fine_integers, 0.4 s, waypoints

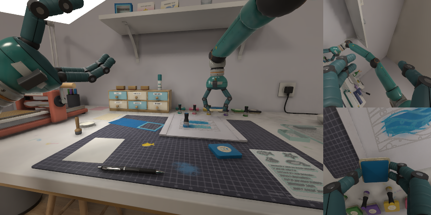R 540 -617 66, 1 -7 -100, 85 52 -3, 51, tips 0 -38 145, 12 30 147, -12 30 146. L 467 -99 267, -5 -83 55, -51 50 71, 90, tips 0 54 146, 12 -53 147, -12 -53 147. Head -34 11. Camera 169 -53 183, 81 -56 -18, -56 -83 0
54015,-61741,6619,15134,26976,-902,5058,0,-3790,14546,1151,2984,14657,-1151,2971,14629,46742,-9862,26672,9490,-3027,4650,8956,0,5404,14561,1152,-5261,14675,-1151,-5263,14658,-6003,1850

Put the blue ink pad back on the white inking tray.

54118,-61955,3090,15081,26905,-964,3568,0,-2199,14256,1151,1669,14369,-1152,1667,14339,46775,-9282,26484,9483,-3028,4652,9015,0,5438,14554,1152,-5299,14671,-1152,-5302,14655,-6005,1850
